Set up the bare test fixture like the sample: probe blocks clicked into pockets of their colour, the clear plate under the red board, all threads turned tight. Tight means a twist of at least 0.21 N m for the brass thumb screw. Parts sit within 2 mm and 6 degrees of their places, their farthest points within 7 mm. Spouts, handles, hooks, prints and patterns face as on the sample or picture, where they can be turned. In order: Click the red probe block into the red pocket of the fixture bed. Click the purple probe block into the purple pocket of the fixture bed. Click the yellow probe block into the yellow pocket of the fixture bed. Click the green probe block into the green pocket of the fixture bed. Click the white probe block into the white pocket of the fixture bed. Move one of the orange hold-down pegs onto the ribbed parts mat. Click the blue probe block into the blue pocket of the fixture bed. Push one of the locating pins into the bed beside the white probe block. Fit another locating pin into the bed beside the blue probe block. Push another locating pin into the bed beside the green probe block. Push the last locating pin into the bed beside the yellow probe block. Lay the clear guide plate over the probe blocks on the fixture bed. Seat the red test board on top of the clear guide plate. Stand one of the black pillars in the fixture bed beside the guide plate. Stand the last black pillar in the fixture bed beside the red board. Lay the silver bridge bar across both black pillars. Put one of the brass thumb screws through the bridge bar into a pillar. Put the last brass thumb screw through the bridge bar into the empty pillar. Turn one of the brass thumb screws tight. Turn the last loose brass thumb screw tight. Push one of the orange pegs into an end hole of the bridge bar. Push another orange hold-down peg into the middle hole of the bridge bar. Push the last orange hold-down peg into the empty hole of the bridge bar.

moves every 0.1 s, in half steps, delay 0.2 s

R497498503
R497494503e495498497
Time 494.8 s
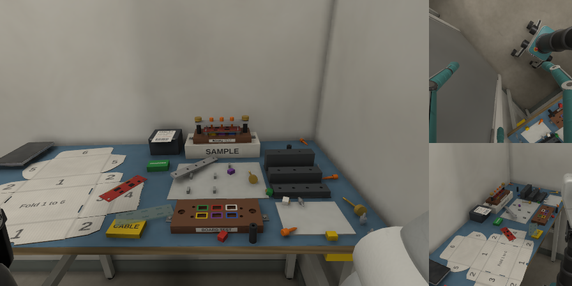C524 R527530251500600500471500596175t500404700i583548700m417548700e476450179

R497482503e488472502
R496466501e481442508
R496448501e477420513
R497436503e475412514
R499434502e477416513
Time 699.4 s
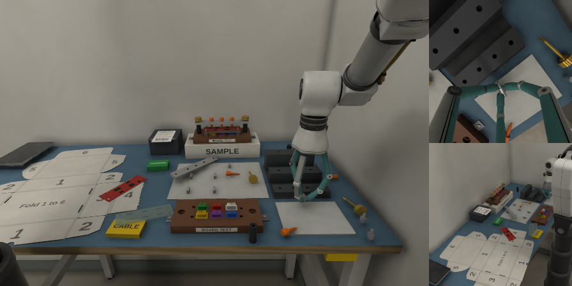C524 R558601384501600502529502404010t500490699i511507699m491506699e545473313

R510488484500550500500
R510488484500550500500
R510490484499550498500
R510490484499550498500
R510492484501550498500
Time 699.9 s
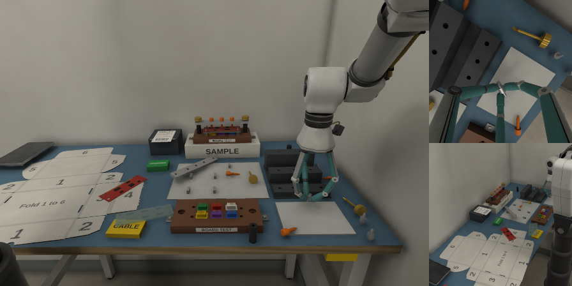C524 R560599381501600501494501400010t500490699i511507699m491506699e545471311

R510492484501550498500
R509494483501550498500
R509496483499550498500
R509498483499550498500i485488493m514494494
R510498484500550500500
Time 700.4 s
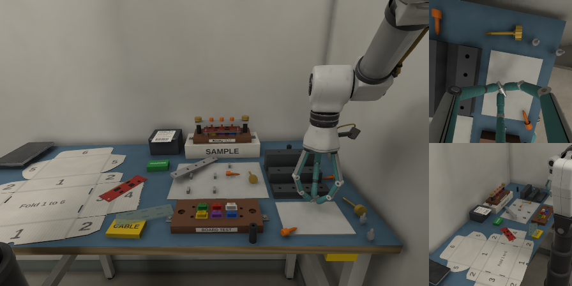C524 R563598378503600501460502408010t500490699i511507699m491506699e545468309

R510498484502550499500
R510498484501550498500
R508498485501550498500
R508498485501550498500
R508500485501550498500
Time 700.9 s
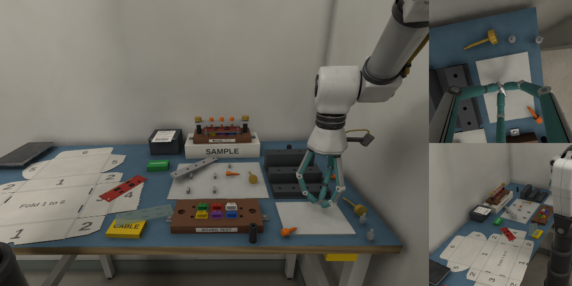C524 R565598375503600500430502428010t500490699i512507699m491506698e545467308

R506502486501550498500
R505506488501546498500
R503512491501540498500
R502516493500528500500
R501516496500518500500i484490493
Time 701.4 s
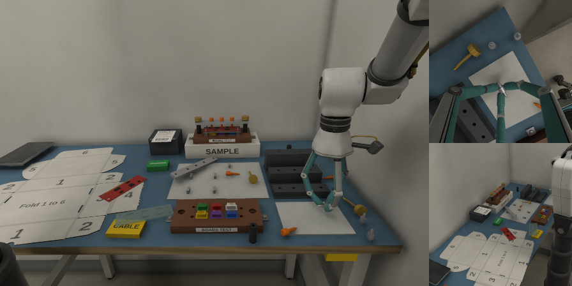C524 R568599372505600499410504457010t500490699i512507699m491506698e545467308

R499518498
R498520499
R495520497500502500500
R497516497
R497510497
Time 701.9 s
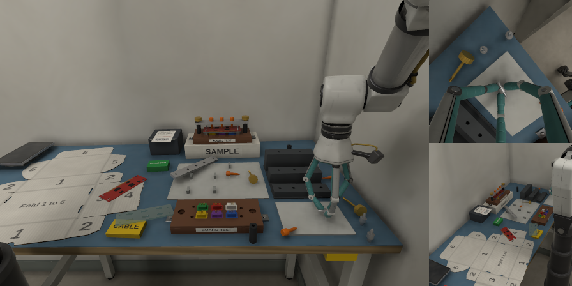C524 R568603372505600499405504469010t500490699i512507699m491506699e545469309

hold
hold
hold
hold
hold
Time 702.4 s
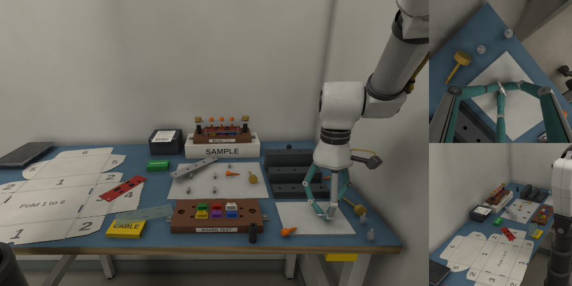C524 R568606372505600499405504470010t500490699i512507699m491506699e545471310

Rt501510496i483490493m512493495
R496498499
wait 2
Rt500505499i492495497m506497498
Rt500501500i500500501m501500500
Rt500499500i501501500m499501500
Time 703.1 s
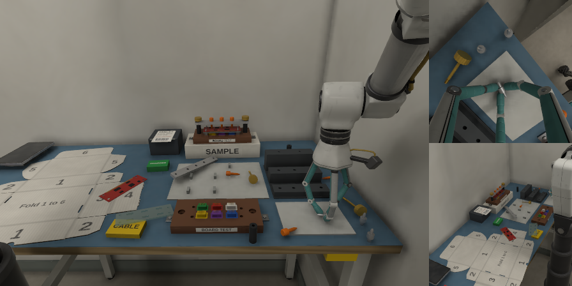C524 R568606372505600499405504470010t500489699i512507699m491505699e545471310

Rt500499500i501501500m499501500
Rt500498500i502501500m498501500
Rt500498500i502502500m498502500
Rt500497499i503502500m497502500
Rt500498499i503502500m497502500
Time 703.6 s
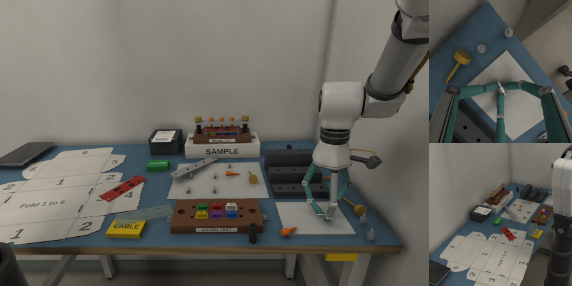C524 R568606372505600499405504470015t500486699i513507699m489506699e545471310

Ri503502500m497502500
hold
hold
Ri501501501m499501501
hold
Rt500501500i501500501
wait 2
R496492499501502496500
R496484499500504494500t500499500
